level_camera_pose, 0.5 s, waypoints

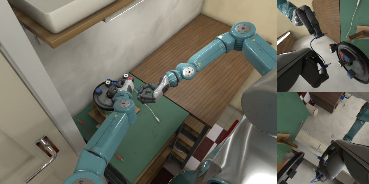R -5 666 485, -96 23 16, -17 -2 -98, 0, tips 18 37 106, 19 53 108, 7 45 63. L -102 640 508, -69 44 58, -65 -1 -76, 0, tips 18 -37 106, 19 -53 108, 6 -45 63. Base. Camera 911, 0 80 59, 100 0 0
R499666371404523516483498402000t500500500i500500500m500500500 L475660377431544558435499424000t500500500i500500500m500500500 B500500500

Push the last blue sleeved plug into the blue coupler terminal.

R491659381407523529470498405000t502515491i503486491 L455664387421529553445501417000t504473480i506525478m500500499
